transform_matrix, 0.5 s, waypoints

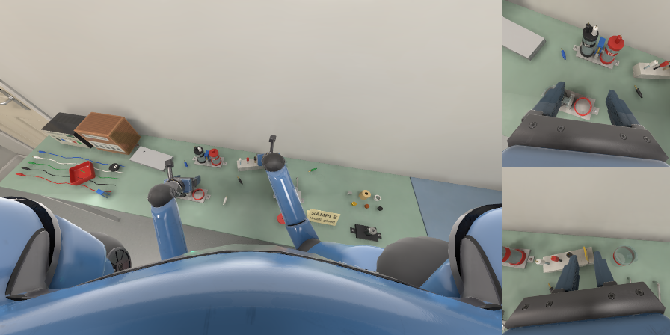R 566 -60 138, 64 7 -77, 10 -99 0, 30. L 432 280 158, 64 0 -77, 0 -100 0, 78. Base. Camera 98 0 832, 51 1 -86, 2 -100 0
right matrix: 0.764 0.101 0.638 0.566 0.075 -0.995 0.068 -0.060 0.641 -0.004 -0.767 0.138; gripper: 0.030
left matrix: 0.765 0.004 0.644 0.432 0.003 -1.000 0.002 0.280 0.644 0.001 -0.765 0.158; gripper: 0.078
base: 0.000 0.000 0.000

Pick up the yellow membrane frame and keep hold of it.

right matrix: 0.761 0.137 0.634 0.573 0.102 -0.991 0.091 -0.055 0.640 -0.005 -0.768 0.137
left matrix: 0.765 0.004 0.644 0.431 0.004 -1.000 0.001 0.280 0.644 0.001 -0.765 0.158
